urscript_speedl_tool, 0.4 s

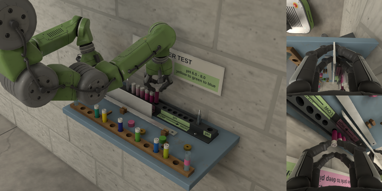R 55 670 1118, -2 93 36, -100 0 -6, 10, tips 19 -13 146, 18 13 146, -18 6 144, -18 -6 144. L -174 745 1232, 28 93 -24, 66 0 75, 0, tips 18 6 146, 18 -8 146, -18 -7 146, -18 6 146. Base. Camera 770, 0 54 84, 100 -1 0

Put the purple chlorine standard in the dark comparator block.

speedl(in_tool([0.012, 0.002, 0.030, 0.06, 0.02, -0.02]), a=5) # right
rq_move(255) # right
set_thumb([0.000, 0.000, 0.000]) # right
set_index([0.000, 0.000, 0.000]) # right
set_middle([0.000, 0.000, 0.000]) # right
set_ring([0.000, 0.000, 0.000]) # right
speedl(in_tool([0.000, 0.000, 0.000, 0.00, 0.00, 0.00]), a=5) # left
rq_move(255) # left
set_thumb([0.000, 0.000, 0.000]) # left
set_index([0.000, 0.000, 0.000]) # left
set_middle([0.000, 0.000, 0.000]) # left
set_ring([0.000, 0.000, 0.000]) # left
set_base([0.000, 0.000, 0.000])
